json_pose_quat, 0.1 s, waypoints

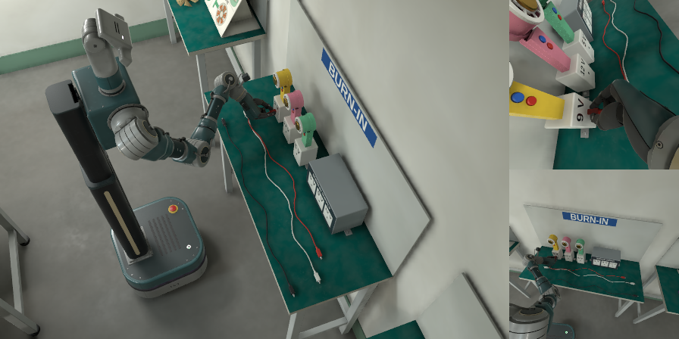R 607 24 854, 87 -6 -49, -26 -90 -35, 0, tips 7 39 123, 16 59 126, 7 45 62, -10 43 56, -22 42 51. Base. Camera 22 -1095 2396, 22 49 -84, 91 -42 0
{"arm": {"position": [0.607, 0.024, 0.854], "rotation": [0.086, -0.839, 0.208, -0.496], "gripper": 0.000, "thumb": [0.007, 0.039, 0.123], "index": [0.016, 0.059, 0.126], "middle": [0.007, 0.045, 0.062], "ring": [-0.010, 0.043, 0.056], "little": [-0.022, 0.042, 0.051]}, "base": [0.000, 0.000, 0.000]}

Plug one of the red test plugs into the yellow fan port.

{"arm": {"position": [0.615, 0.026, 0.856], "rotation": [0.084, -0.837, 0.214, -0.496], "thumb": [0.019, 0.068, 0.110], "index": [0.023, 0.026, 0.109], "middle": [0.006, 0.045, 0.063], "ring": [-0.010, 0.043, 0.055], "little": [-0.021, 0.041, 0.051]}}
